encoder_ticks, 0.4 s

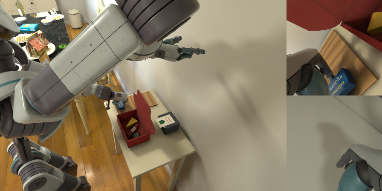R joints -24 147 30 131 -138 105 42, 659 -322 657, 98 -19 -3, -19 -98 0, 83, tips 21 -14 152, 22 125 154, 8 55 93. L joints 44 38 -70 114 0 -80 42, 569 105 37, 16 40 -90, -93 37 0, 25, tips 22 -27 153, 22 -89 155, 9 -55 82. Torso joints 551. Camera 33 -686 1015, 51 52 -69, 73 -68 3
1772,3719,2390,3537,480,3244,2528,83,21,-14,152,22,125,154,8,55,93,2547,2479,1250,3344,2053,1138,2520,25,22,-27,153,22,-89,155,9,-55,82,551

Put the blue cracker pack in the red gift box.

1772,3718,2390,3537,479,3243,2528,83,21,-14,152,22,130,153,8,55,93,2585,2452,1244,3414,2084,1055,2494,10,22,-35,152,23,-80,153,9,-56,78,551
